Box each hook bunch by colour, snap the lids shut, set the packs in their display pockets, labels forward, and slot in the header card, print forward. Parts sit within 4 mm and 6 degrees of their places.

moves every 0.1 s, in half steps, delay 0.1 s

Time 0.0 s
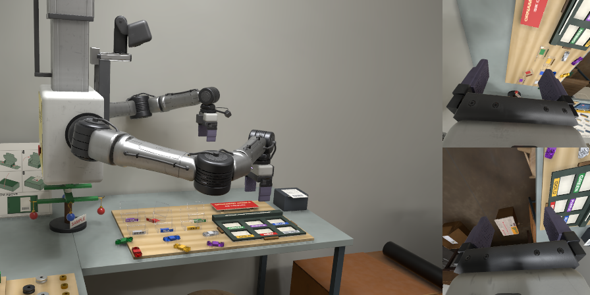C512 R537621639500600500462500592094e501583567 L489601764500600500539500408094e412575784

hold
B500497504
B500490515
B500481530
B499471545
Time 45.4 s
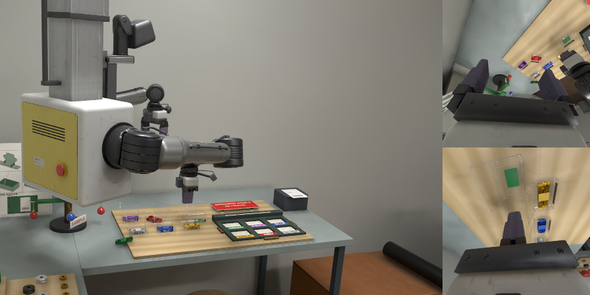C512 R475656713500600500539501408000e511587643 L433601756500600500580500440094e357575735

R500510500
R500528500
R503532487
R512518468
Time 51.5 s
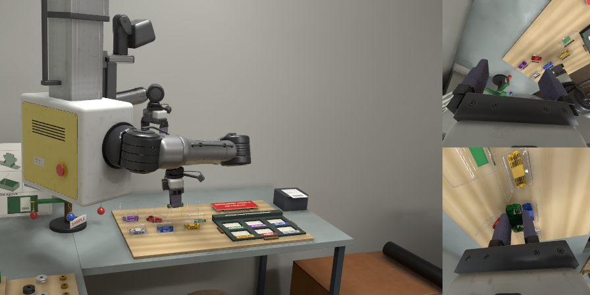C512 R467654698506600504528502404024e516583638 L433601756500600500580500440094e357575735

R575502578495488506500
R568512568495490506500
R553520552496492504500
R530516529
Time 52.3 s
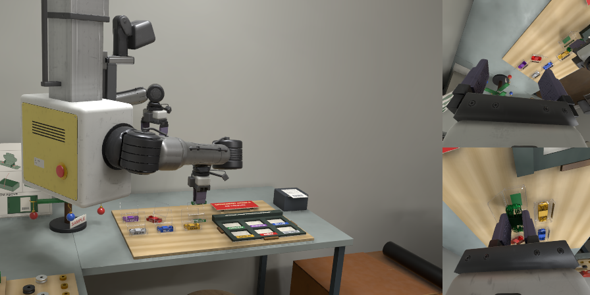C512 R487656718500600500537500407024e510588643 L433601756500600500580500440094e357576735

hold
R500530500
R501558501e485528502
R500570500e480534504
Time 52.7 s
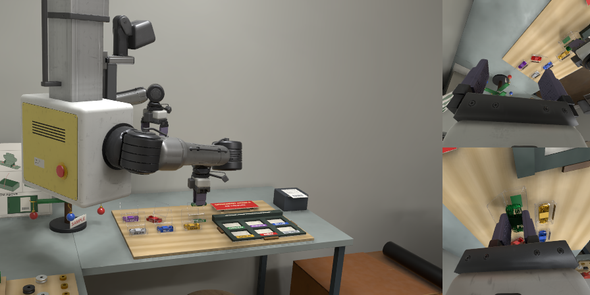C512 R487660718500600500537500407024e510589643 L434601756500600500580500440094e357575735

R500558500
R500544500
R500530500500500500504
hold
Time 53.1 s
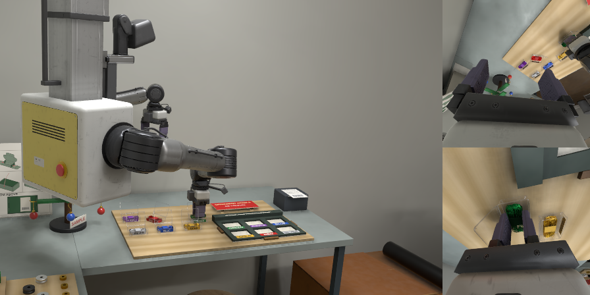C512 R487671718500600500537500407024e506596644 L433601756500600500580500440094e357575735

R500506500
R500500500
hold
hold
R500500500500500500494
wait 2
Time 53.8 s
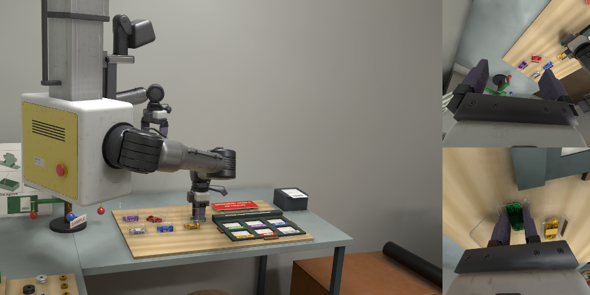C512 R487672718500600500537500407027e506597644 L433601756500600500580500440094e357575735

hold
hold
hold
R500486500
R500460500
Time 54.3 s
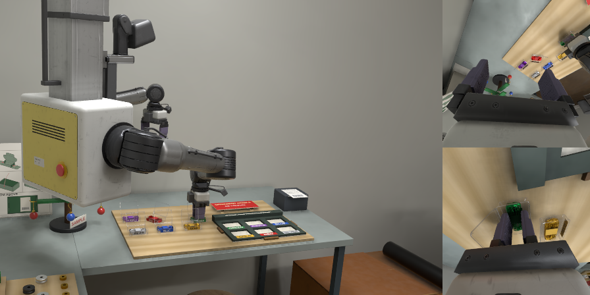C512 R487672718500600500537500407021e506597644 L433601756500600500580500440094e357575735

R499436507
R497426516
R486436533500500500479
R475456555e448478540
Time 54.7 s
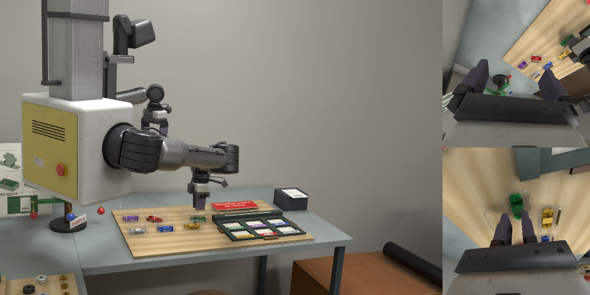C512 R486662719500600500537500407021e508592644 L433601756500600500580500440094e357575735

R470478564e426492550
R472496561
R481504542
R491504519
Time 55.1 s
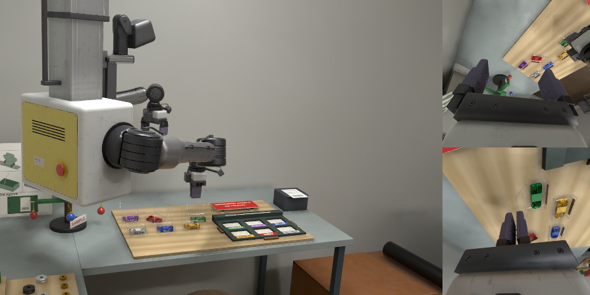C512 R481656731500600499537500407002e495590653 L433601756500600500580500440094e357575735

hold
hold
hold
R500520500
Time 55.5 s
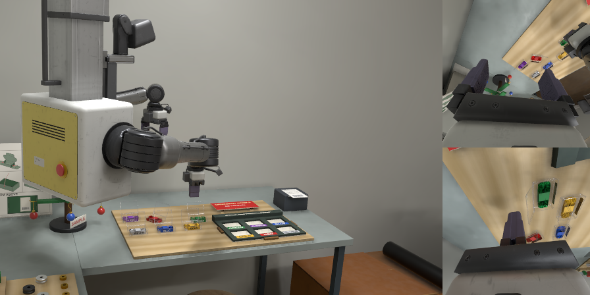C512 R480656733500600500537500407000e490590655 L434601756500600500580500440094e357575735

R501534499
R506530484
R514510469
R520500459
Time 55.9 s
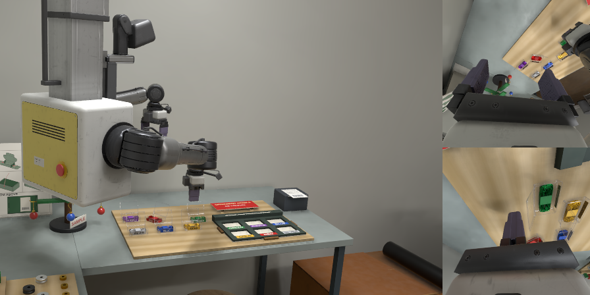C512 R480661732500600500537500407000e490593654 L433601756500600500580500440094e357575735

R519498458
R515504459e551490470
R515512459e545496470
R515524462e535504475
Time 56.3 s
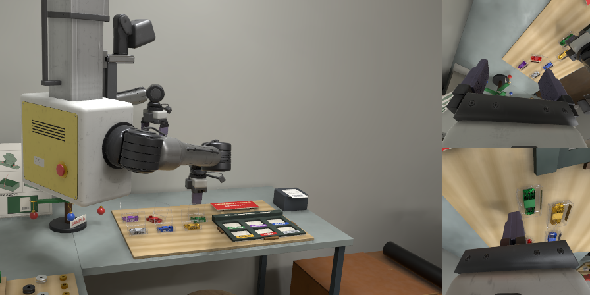C512 R484661724500600500537500407000e502592648 L433601756500600500580500440094e357575735

R514532467
R509536478
R503536487
R501536496
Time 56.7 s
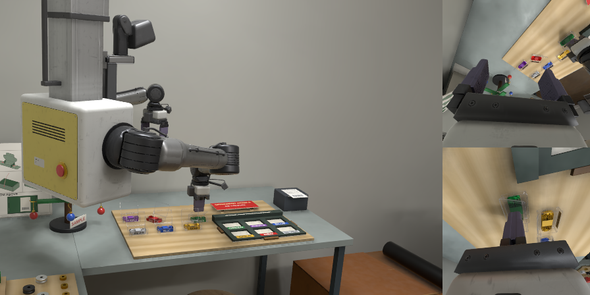C512 R487667717500600500537500407000e508594643 L433601756500600500580500440094e357575735

R501534499
R500524500
hold
hold
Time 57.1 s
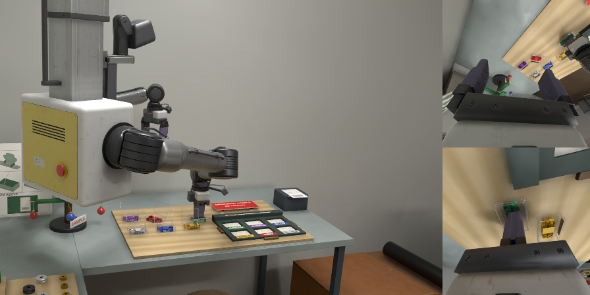C512 R487671717500600500537500407000e507597643 L434601756500600500580500440094e357575735

hold
R499494499
R499470499
R496444499
R493430496500498500500e520452496
